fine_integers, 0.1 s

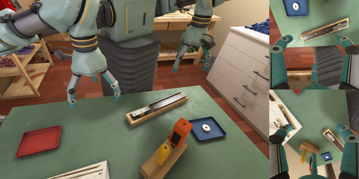R 368 -397 272, 0 0 -100, -9 100 0, 130, tips 0 -73 147, 63 36 147, -63 36 147. L 452 -23 289, 0 0 -100, 0 -100 0, 129, tips 0 73 147, 63 -36 147, -63 -36 147. Base. Camera 677 -505 558, -56 50 -66, 64 77 4
36816,-39658,27174,1478,-31348,-66,12966,0,-7297,14700,6313,3622,14717,-6309,3620,14719,45151,-2290,28887,-31389,1,19,12906,0,7275,14688,6268,-3628,14702,-6268,-3626,14702,0,0,0

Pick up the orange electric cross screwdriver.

41335,-36863,27359,5809,-30844,-16,11457,0,-6585,14648,5440,3137,14666,-5436,3135,14667,45212,-2243,28867,-31390,-2,37,11378,0,6561,14689,5351,-3095,14701,-5351,-3093,14701,14,-12,-2
